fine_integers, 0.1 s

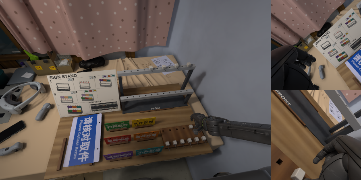R 401 -407 114, 0 -11 -99, 100 0 0, 19, tips 12 17 104, 13 62 106, 5 37 62, -9 34 55, -18 33 50. L 265 384 582, 0 0 -100, -100 0 0, 81, tips 13 10 103, 18 -89 104, 3 -90 105, -11 -90 102, -24 -88 86. Base. Head -8 50. Camera 127 -11 821, 64 -9 -77, -14 -99 0
40118,-40655,11404,21629,21700,-1192,1930,1247,1740,10428,1254,6155,10552,533,3705,6164,-864,3394,5532,-1772,3258,4955,26539,38428,58213,22209,-22206,-13,8060,1264,1035,10330,1774,-8901,10426,334,-8951,10525,-1054,-9012,10209,-2366,-8786,8575,0,0,0,-1408,8727

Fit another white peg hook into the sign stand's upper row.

40075,-40696,10297,21632,21671,-1209,1952,1287,1688,10433,1251,6173,10550,528,3722,6116,-870,3412,5542,-1772,3293,4925,26525,38432,58211,22197,-22193,0,8060,1264,1035,10330,1774,-8901,10426,334,-8951,10525,-1055,-9012,10209,-2366,-8786,8575,3,-1,0,-1404,8728
